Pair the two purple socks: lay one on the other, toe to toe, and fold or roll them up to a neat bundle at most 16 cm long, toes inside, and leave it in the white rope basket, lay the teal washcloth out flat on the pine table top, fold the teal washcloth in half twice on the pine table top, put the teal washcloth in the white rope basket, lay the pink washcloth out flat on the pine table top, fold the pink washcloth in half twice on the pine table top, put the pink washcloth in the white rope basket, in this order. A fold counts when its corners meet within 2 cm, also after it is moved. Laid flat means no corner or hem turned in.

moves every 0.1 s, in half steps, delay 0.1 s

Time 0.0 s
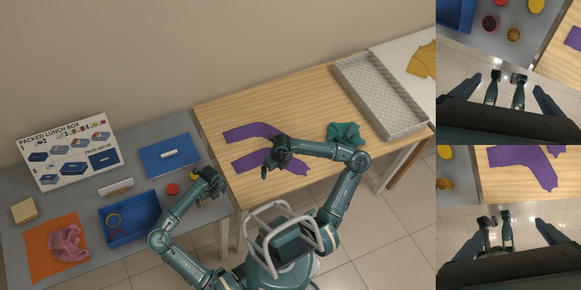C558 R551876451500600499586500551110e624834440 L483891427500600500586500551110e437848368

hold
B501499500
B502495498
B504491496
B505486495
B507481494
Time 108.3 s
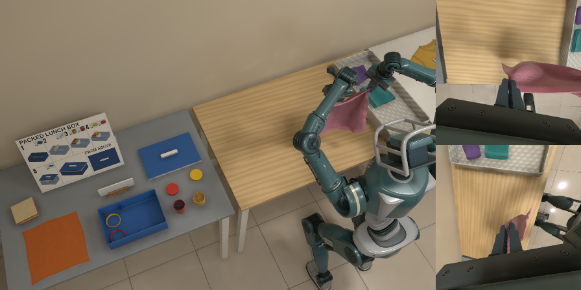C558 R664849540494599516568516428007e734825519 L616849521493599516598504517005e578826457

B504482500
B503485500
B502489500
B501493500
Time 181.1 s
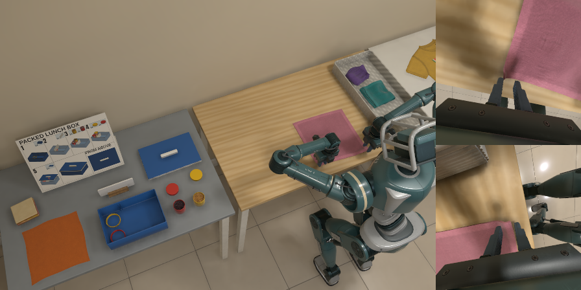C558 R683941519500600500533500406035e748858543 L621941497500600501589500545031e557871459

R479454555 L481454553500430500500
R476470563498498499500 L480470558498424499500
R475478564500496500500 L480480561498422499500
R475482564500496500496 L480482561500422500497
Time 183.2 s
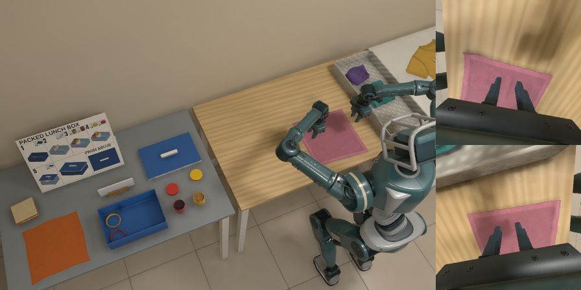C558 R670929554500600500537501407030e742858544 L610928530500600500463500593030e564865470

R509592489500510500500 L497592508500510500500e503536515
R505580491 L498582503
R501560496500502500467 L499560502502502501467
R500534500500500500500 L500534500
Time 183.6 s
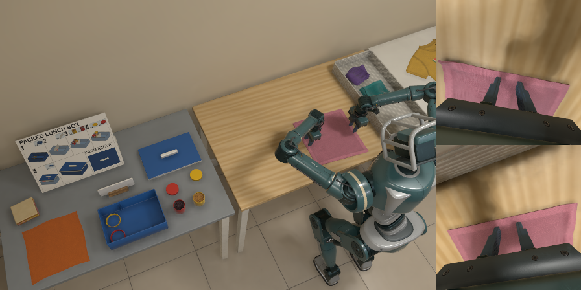C558 R671949551500600500531500405033e741867546 L610948531500600500469500595033e565874474

R500512500 L500512500
hold
hold
hold
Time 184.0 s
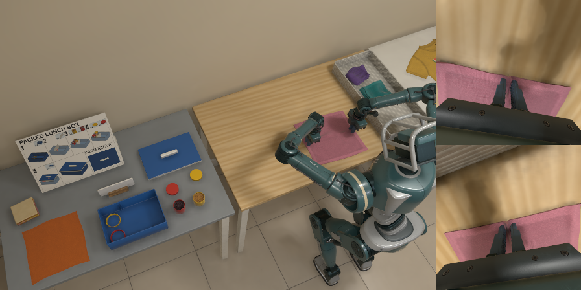C558 R671950551500600500531501405005e741867546 L610950531500600501469499595006e565874474

hold
hold
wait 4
R498482512503500500500e502486497 L494484511502500501500
R494452523506500502500e503468492 L490452523506500502500
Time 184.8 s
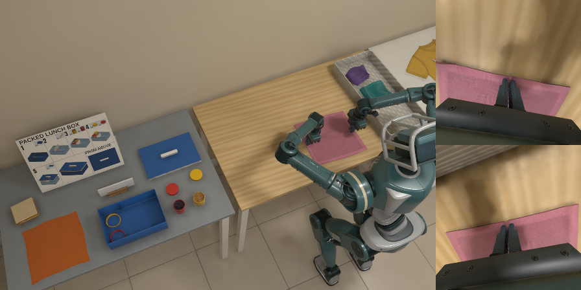C558 R671949551500600501531501405004e741867546 L610949532500600501470499595004e565874474

R489418533510500503500 L489420533510500503500
R488400534515500504500 L490400535512500504500
R483398540516500505500 L489398543516500505500
R483406548516500505500 L486406550518500506500
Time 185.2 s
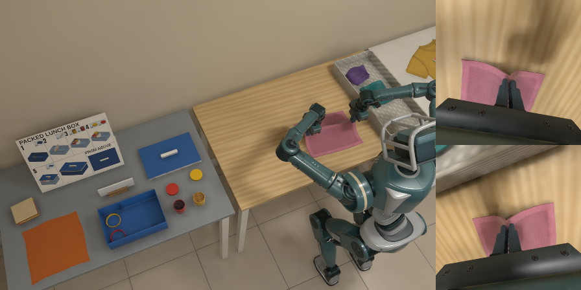C558 R669931559497599510531511405004e742858544 L607930539497599510470490595004e566866473

R478412559521500506500 L480412561522500507500
R476420568524500509500 L476420568524500509500e517466508
R473430576528500510500 L475428577527500508500e518470509
R473440578530500511500 L475440577530498511500
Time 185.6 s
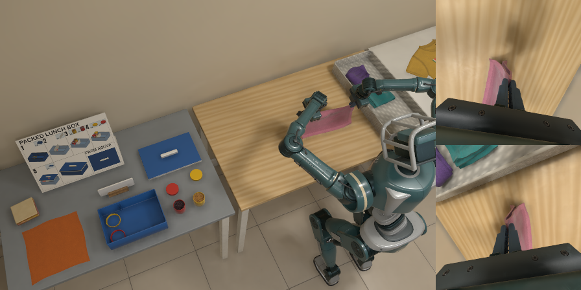C558 R664914573491596526530527408004e741852542 L603913553492596526471473592004e569859474

R482480555531500509500e497486495 L481482553531498512500
R494522518531500509500 L494524518530500511500
R511544463521500506500 L512544466521502506500
R526542426 L526542426
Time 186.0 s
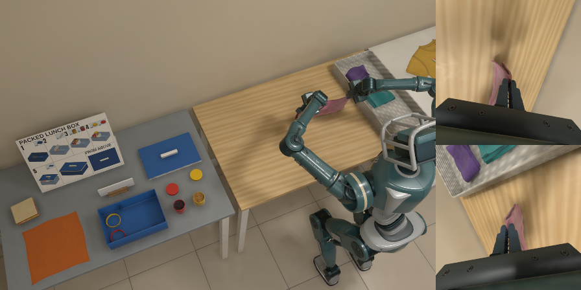C558 R662915577486589544528546416004e742850541 L602914558485589544473454585004e567860471

R533540406502500501500 L533540404
R534542402 L533542401
R532550408e511500499 L531550407
R530558414 L528558413
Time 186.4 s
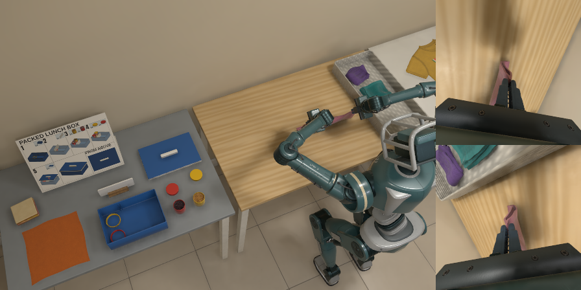C558 R669923557485588545527547416004e747850540 L608923538486588545473453584004e560862463

R528568420 L528568420e488518486
R524576427 L524574427
R523576429 L523576429
R522570431 L522572431
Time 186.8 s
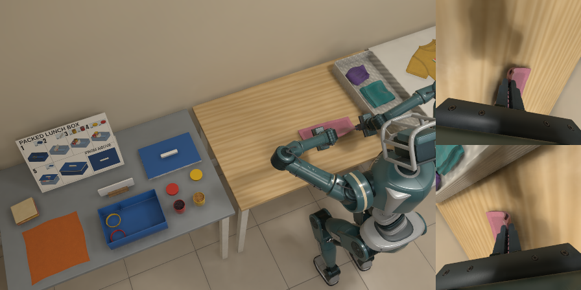C558 R674938541486588545527547416004e744856543 L613938522486588545473453584004e558868461

R520558439e463532514 L521558438
R517538450498500499525 L517538450497500500525
R518496458488500496500 L515496458490500497500
R521454471479494491521 L519454469478506493523
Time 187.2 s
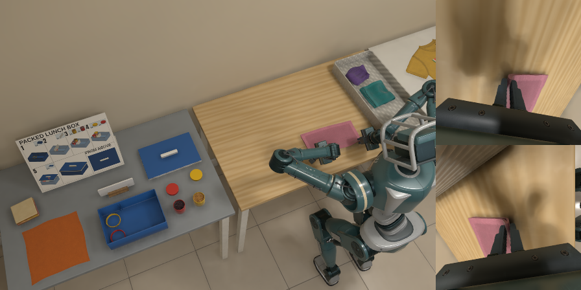C558 R678946530487590542528544415018e739860545 L617945510487590542473456585016e557872461

R538432497475476490500 L540436498472530493500
R557438522476458489500 L562444529472556496507
R570448540477446490500 L574456551476570499500e536462554
R573454550483440489500 L576464558480576499500e547472566
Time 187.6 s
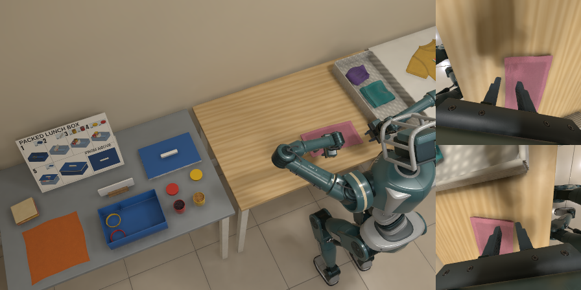C558 R689933533486596522552527419030e765855536 L628934514500596526503474596032e562863467

R571458552487438487500 L576468558483578502500
R573460553488438486500 L578470559485580503500
R574460551491438485500 L575472560485578506500
R574460551492438484500 L575470560487578510503
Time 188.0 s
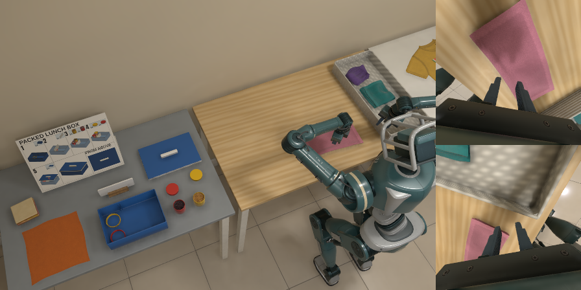C558 R704924543487599508584515448030e784860525 L644927526508599512555486582032e575861482

R574460551494438482500 L576470558488578511500
R571460552495440483500e515500484 L575472557490576513500
R562466544497448485500 L563476550493566512500
R549472534500460487500 L549480539495552509500
